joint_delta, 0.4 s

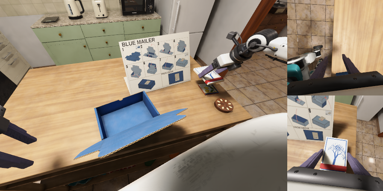R joints 101 99 -103 100 -99 61 13, 440 -586 971, 46 -9 -88, -17 -99 1, 100. L joints 90 58 -80 124 95 -98 -24, 370 228 1012, 0 0 -100, 100 0 0, 60. Torso joints 398. Base. Head -26 49. Camera 140 -34 1364, 59 -29 -75, -43 -90 0

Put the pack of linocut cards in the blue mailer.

R539520515649541612413497 B500500500
